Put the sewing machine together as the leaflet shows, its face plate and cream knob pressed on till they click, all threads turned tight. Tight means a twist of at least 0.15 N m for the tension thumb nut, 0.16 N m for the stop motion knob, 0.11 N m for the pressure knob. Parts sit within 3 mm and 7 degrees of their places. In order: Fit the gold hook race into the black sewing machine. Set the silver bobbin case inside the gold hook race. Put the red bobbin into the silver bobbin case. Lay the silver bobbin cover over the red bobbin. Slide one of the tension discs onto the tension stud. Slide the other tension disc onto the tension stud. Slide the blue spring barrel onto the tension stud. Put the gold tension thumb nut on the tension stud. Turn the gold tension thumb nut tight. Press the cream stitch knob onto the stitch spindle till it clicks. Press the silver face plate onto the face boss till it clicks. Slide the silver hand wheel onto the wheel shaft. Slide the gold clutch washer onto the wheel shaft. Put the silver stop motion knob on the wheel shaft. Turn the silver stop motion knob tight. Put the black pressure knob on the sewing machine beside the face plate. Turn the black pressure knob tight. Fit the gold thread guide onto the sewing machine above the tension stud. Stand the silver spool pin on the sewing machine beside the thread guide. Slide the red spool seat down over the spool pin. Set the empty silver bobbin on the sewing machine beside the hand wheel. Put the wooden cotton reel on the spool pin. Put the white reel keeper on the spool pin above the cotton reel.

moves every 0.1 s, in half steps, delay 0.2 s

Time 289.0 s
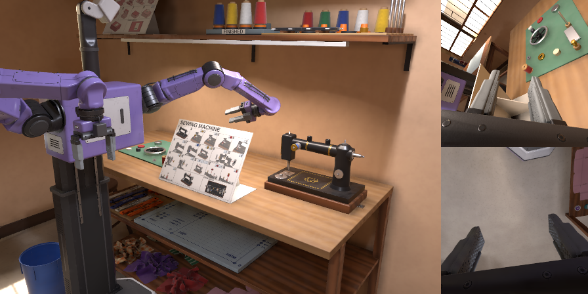C517 R413593503500600500564500577094e331533483 L510599689407530521536584540043e496541644

L385536502506418489500
L392538500509420489500
L399540500514422488500
L406544504517422488500
L413546509523424487500
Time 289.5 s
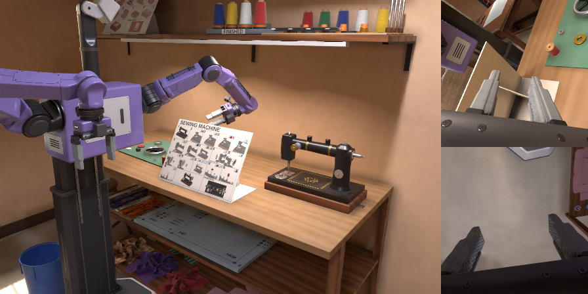C517 R413593503500600500564500577094e331533483 L487606690412537471515581556043e492536655

L418548518525426487500
L422550526530428488500
L424552537534428488500
L425552548538430486500
L424554563543434487500e494526541
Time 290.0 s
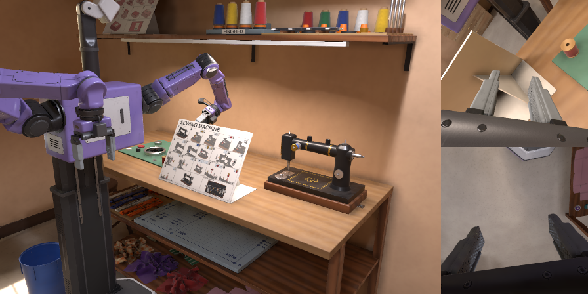C517 R413593503500600500564500577094e331533483 L470615693439551439490571569043e489536663

L424552576547438488500
L422550589550442491500
L421548603555444491500
L418544616557448491500
L414538631562452492500
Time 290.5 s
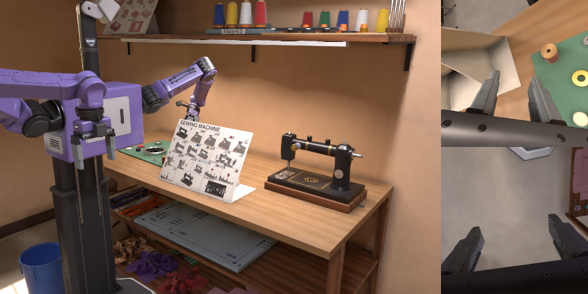C517 R413593503500600500564500577094e331534483 L456626706473573437462552577043e487542673

L412530641563456493500
L410520650565460494500
L411510656566462496500
L411502659566468496500
L420496643559474495500
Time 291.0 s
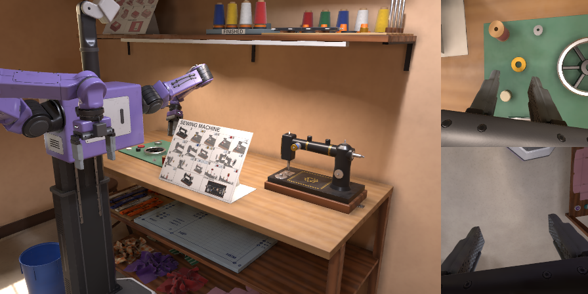C517 R413593503500600500564500577094e331534483 L439632732493594466439523576043e482551685

L437494615548480497500
L459494580534486498500
L479496544
hold
hold
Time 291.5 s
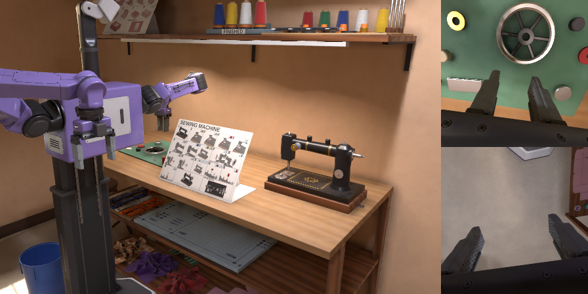C517 R413593503500600500564500577094e331534483 L426632756499600498427500569043e477559692

hold
hold
B501500500
B508500500
B521500500
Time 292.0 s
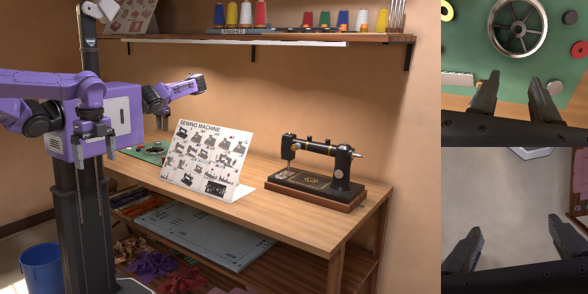C517 R413593503500600500564500577094e331534483 L425631757499600501427498568043e477559692

B537500500
B549500500
B558500500
B561500500
B560500499
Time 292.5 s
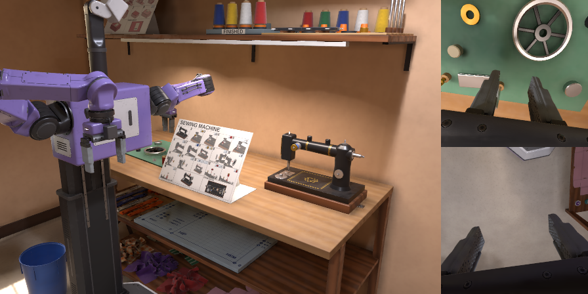C517 R428593490500600500564500577094e346534471 L440631745499600501427499568043e492559680

B554500499
B544500500
B531500500
B515500500
hold
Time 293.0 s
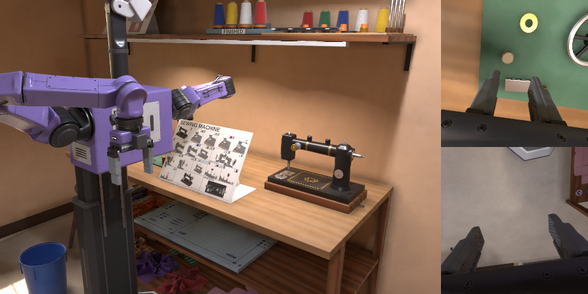C517 R448593473500600500564500577094e365534454 L461631728498600501427498568043e511559663

hold
hold
hold
hold
hold
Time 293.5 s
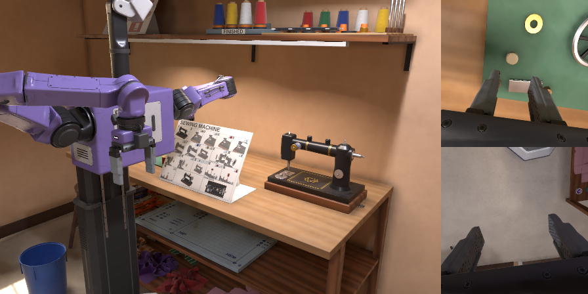C517 R447593474500600500564500577094e366534454 L460632728499600501427499568043e512559663

hold
hold
hold
hold
L501510498
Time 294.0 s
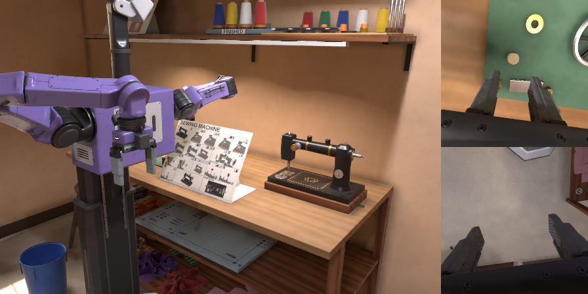C517 R447593474500600500564500577094e366534454 L460632728499600501427499568043e512559663

L500524500500498500500
L500550500498496499500
L502572501498492499500
L503588500500492497500
L504592498501492498500
